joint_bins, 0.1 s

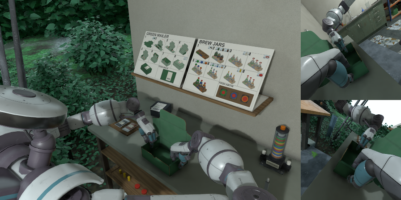R joints 114 53 -96 102 111 -45 -45, 700 -131 41, 2 8 -100, 17 98 9, 0, tips 21 46 152, 25 72 153, 9 56 78. L joints 90 39 -59 88 104 -75 -61, 736 89 49, -1 -14 -99, 15 98 -14, 0, tips 22 -52 148, 24 -74 154, 9 -55 79. Torso joints 381. Camera -79 -652 918, 67 58 -46, 63 -77 -7

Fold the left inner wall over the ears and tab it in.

128 128 128 128 128 128 128 1 128 128 128 128 128 128 128 128 128 128 128 128 128 128 128 128 0 127 133 130 127 123 131 128 128 128 128
